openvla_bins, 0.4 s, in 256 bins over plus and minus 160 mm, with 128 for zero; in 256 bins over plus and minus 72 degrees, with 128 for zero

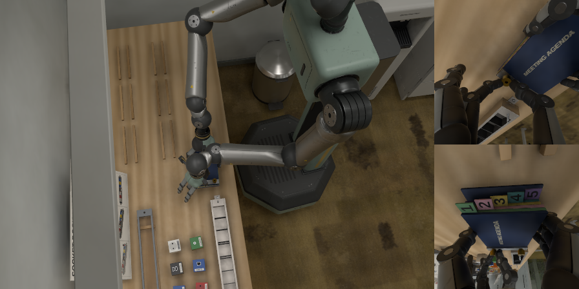R -51 71 1809, 3 72 69, 99 -11 6, 99, tips 0 -61 145, 23 54 147, 0 56 147, -23 55 146. L -76 153 1753, -2 36 93, 75 -61 25, 8, tips 0 14 144, 23 -77 145, 0 -13 146, -23 -80 145. Base. Camera 1758, -1 -33 -94

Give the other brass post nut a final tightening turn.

128 128 128 128 128 128 169 128 128 128 128 128 128 128 128 128 128 128 128 128 128 128 128 128 128 22 128 145 137 128 128 128 128 102 143 128 128 128 128 128 128
